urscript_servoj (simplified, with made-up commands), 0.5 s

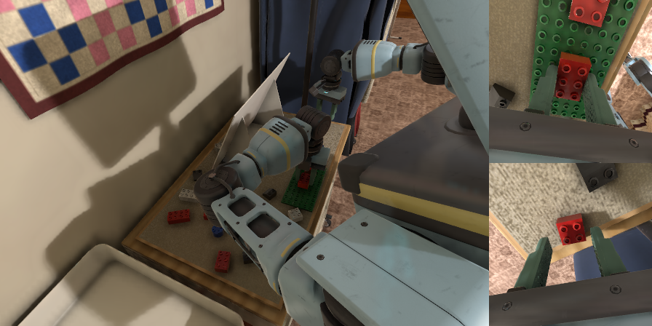R joints 118 35 -106 58 99 -76 -82, 642 -331 59, -1 0 -100, 97 26 -1, 46. L joints 99 7 -83 94 72 -96 26, 439 -37 52, -1 1 -100, -85 -53 0, 30. Torso joints 394. Base. Camera 51 396 668, 63 -36 -69, -55 -83 -7
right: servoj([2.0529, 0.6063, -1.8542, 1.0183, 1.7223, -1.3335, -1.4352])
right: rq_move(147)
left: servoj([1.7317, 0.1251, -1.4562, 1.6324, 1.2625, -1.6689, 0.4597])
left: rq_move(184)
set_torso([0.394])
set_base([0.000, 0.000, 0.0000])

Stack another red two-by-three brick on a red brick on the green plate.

right: servoj([1.9938, 0.5860, -1.8405, 0.9730, 1.7139, -1.2903, -1.4566])
right: rq_move(240)
left: servoj([1.7106, 0.1247, -1.4694, 1.6290, 1.2369, -1.6455, 0.4583])
left: rq_move(255)
